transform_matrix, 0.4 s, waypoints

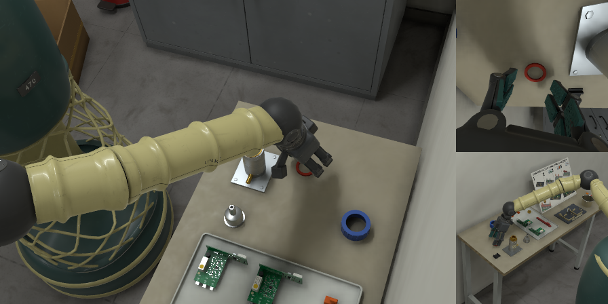R 776 207 42, 9 35 -93, -97 24 0, 65. Camera 1059 -336 1037, -37 39 -84, 83 54 -12
matrix: -0.221 -0.971 0.086 0.776 -0.906 0.237 0.349 0.207 -0.360 -0.001 -0.933 0.042; gripper: 0.065

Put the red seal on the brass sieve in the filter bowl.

matrix: -0.221 -0.971 0.088 0.777 -0.906 0.238 0.350 0.212 -0.361 -0.002 -0.933 0.027; gripper: 0.056
